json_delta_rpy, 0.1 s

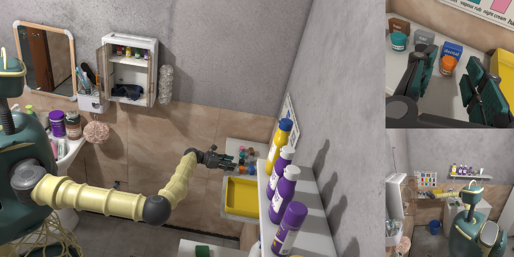R 1003 -407 1066, 88 -41 -25, -43 -90 -1, 45. Base. Camera 15 -1268 2110, 52 65 -55, 82 -57 11

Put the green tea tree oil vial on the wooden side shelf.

{"arm": {"position": {"x": -13.7, "y": 9.1, "z": 17.2}, "rotation": {"roll": 0.1, "pitch": -0.2, "yaw": 2.3}, "grip": 0.34}}
